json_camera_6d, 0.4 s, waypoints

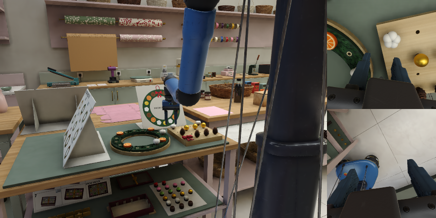R 713 -71 1323, 1 97 24, 100 -3 8, 94. L 42 72 1268, 1 97 23, 100 -1 0, 41. Base. Camera 466, -1 -97 -24
{"right": {"position": [0.713, -0.071, 1.323], "rotation": [-0.085, -0.236, 0.968, 0.996, -0.034, 0.079], "gripper": 0.094}, "left": {"position": [0.042, 0.072, 1.268], "rotation": [-0.004, -0.230, 0.973, 1.000, -0.014, 0.000], "gripper": 0.041}, "base": [0.000, 0.000, 0.000]}

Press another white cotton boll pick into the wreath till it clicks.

{"right": {"position": [0.713, -0.071, 1.324], "rotation": [-0.085, -0.236, 0.968, 0.996, -0.033, 0.080], "gripper": 0.094}, "left": {"position": [0.056, 0.074, 1.305], "rotation": [-0.080, -0.231, 0.970, 0.997, -0.035, 0.074], "gripper": 0.041}, "base": [0.000, 0.000, 0.000]}
